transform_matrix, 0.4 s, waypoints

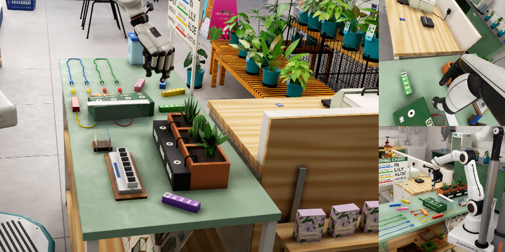R 639 -285 176, 1 13 -99, 41 -90 -12, 22, tips 22 35 177, 22 95 179, 9 61 105, -14 57 94, -30 56 85. Base. Camera -287 -1762 773, 54 73 -41, 82 -57 7
matrix: 0.910 0.415 0.005 0.639 0.410 -0.902 0.133 -0.285 0.060 -0.119 -0.991 0.176; gripper: 0.022; thumb: 0.022 0.035 0.177; index: 0.022 0.095 0.179; middle: 0.009 0.061 0.105; ring: -0.014 0.057 0.094; little: -0.030 0.056 0.085
base: 0.000 0.000 0.000

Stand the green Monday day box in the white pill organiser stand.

matrix: 0.992 0.121 0.035 0.705 0.114 -0.981 0.155 -0.269 0.053 -0.150 -0.987 0.138; gripper: 0.013; thumb: 0.022 0.044 0.175; index: 0.022 0.086 0.176; middle: 0.009 0.062 0.103; ring: -0.014 0.058 0.091; little: -0.030 0.056 0.082
